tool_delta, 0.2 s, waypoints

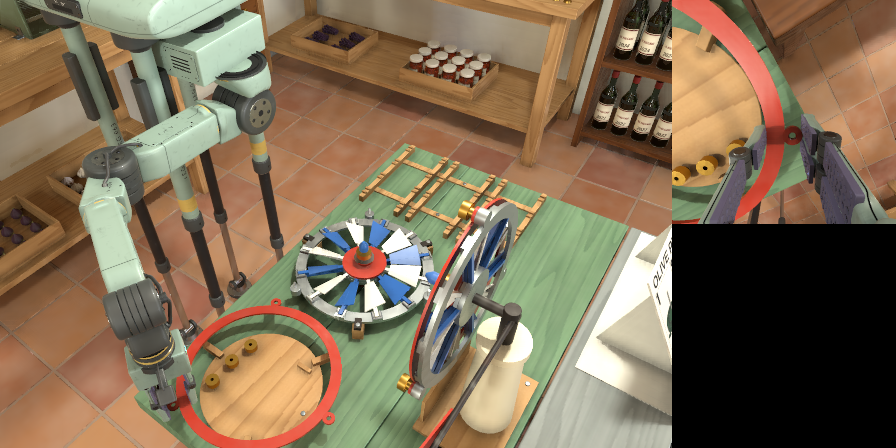R -310 849 474, -1 100 -1, -92 -1 -40, 36. Base. Camera 907, -3 69 72, 100 5 0

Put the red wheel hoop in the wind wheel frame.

R486477463501500500465
